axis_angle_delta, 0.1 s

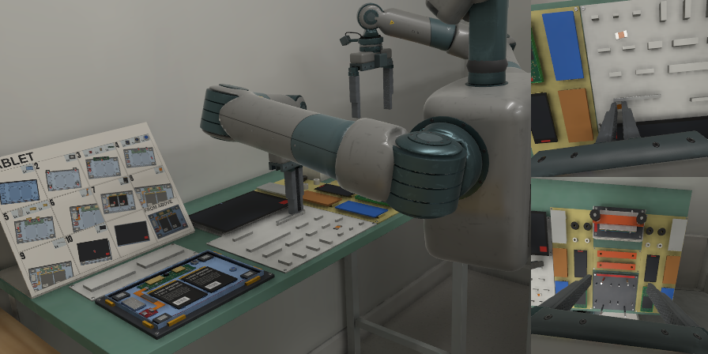R 512 -511 201, 0 0 -100, -25 -97 0, 128. L 568 -164 9, 0 0 -100, 12 99 0, 11. Base. Camera -238 1055 548, 57 -77 -29, -82 -57 -8

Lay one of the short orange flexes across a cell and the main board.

right position: 0.0 0.0 0.0; rotation: -0.96 0.27 0.00 0.1
left position: 0.0 0.1 1.9; rotation: -0.74 -0.63 0.22 0.1; gripper: 0.0
base: 0.0 0.0 0.0
